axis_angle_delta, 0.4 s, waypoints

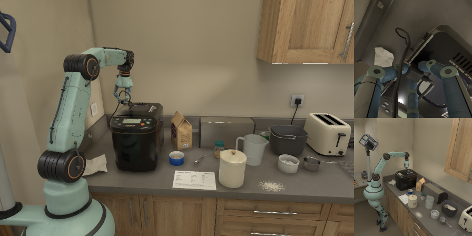R 529 -66 330, 3 15 -99, 14 -98 -15, 22, tips 0 -17 145, 18 9 146, -18 10 146. Base. Camera -655 -469 699, 93 7 -37, 7 -100 -1

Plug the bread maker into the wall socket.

position: 0.1 -2.7 -0.8; rotation: 0.07 -0.02 -1.00 15.9; gripper: 0.8; thumb: 0.0 2.0 -1.1; index: -2.9 -1.5 -1.9; middle: 3.0 -1.6 -2.0
base: 0.0 0.0 0.0
